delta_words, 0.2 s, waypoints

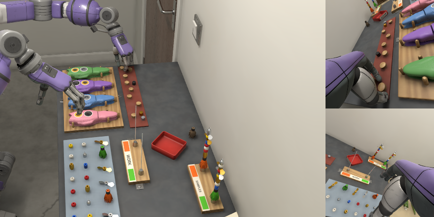R -245 786 929, 0 100 0, 100 0 -7, 96, tips 15 -12 123, 21 106 124, 4 106 125, -13 107 122. L -116 1064 1520, 0 100 0, -66 0 75, 17, tips 15 -25 124, 15 -69 125, 7 -43 73, -10 -40 66. Base. Camera 1088, 4 65 76, 100 -6 0

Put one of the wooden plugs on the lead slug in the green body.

R right 0 L right 0 tipaway 1 close 7t500495500i500505500m500500500r500500500 B500500500
